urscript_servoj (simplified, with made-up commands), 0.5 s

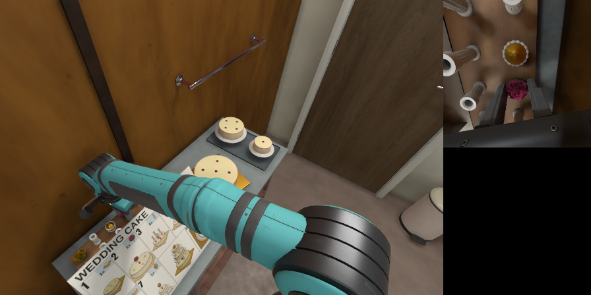R joints -3 18 96 0 65 83, 808 35 47, -1 0 -100, 98 17 -1, 32. Camera 372 173 763, 35 -59 -72, -83 -56 6
servoj([-0.0459, 0.3171, 1.6823, 0.0013, 1.1428, 1.4404])
rq_move(181)

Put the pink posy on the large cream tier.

servoj([-0.0062, 0.2598, 1.6078, 0.0092, 1.2785, 1.4159])
rq_move(187)
